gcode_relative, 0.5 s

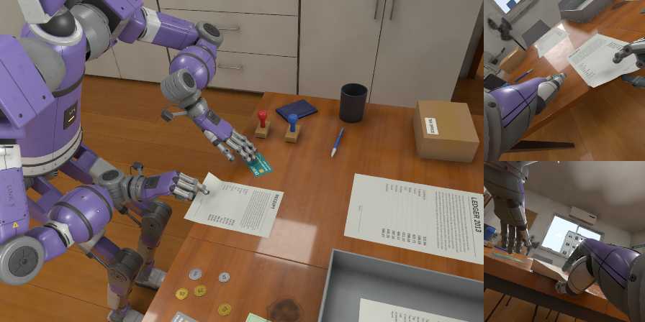R 387 -33 767, 80 22 -55, 58 -10 81, 14, tips 15 26 125, 16 68 125, 6 43 74, -10 40 66. L 373 117 765, -9 0 -100, -100 0 9, 28, tips 56 -104 74, 27 -143 97, 4 -150 106, -18 -145 97. Camera 751 -635 1465, -29 70 -65, 95 32 -7

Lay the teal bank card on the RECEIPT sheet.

T1 G91 G1 X0.0 Y-0.2 Z0.0 A0.0 B0.0 C0.0 S14.5
T2 G91 G1 X3.2 Y70.8 Z6.5 A0.4 B2.2 C-28.8 S29.2
T2 M100 (middle) -0.1 -1.4 -1.5
